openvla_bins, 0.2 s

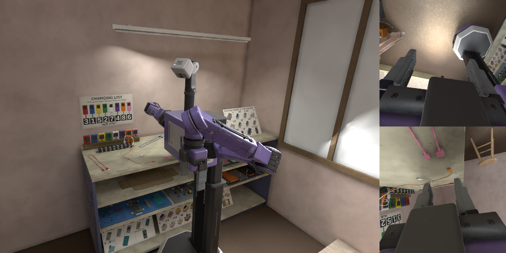R -139 158 1693, -72 68 -11, 41 29 -86, 42. L 8 179 772, -4 95 30, -51 -28 81, 94. Base. Camera 753, 4 -95 -30

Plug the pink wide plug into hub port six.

126 147 133 128 126 128 59 128 128 128 128 128 128 255 128 128 128
